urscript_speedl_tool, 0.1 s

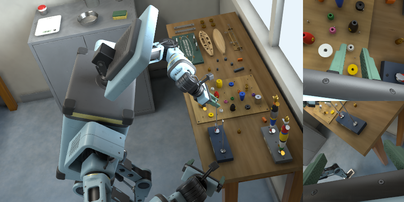R 36 1055 695, 28 60 75, 82 26 -51, 110. L 127 1185 1150, 63 78 7, 10 1 -100, 27. Base. Camera 2126, -11 70 71, 99 15 0

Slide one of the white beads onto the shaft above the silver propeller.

speedl(in_tool([0.000, 0.000, 0.000, 0.00, 0.00, 0.00]), a=5) # right
rq_move(0) # right
speedl(in_tool([0.000, 0.000, 0.000, 0.03, 0.02, -0.05]), a=5) # left
rq_move(192) # left
set_base([0.000, 0.000, 0.00])
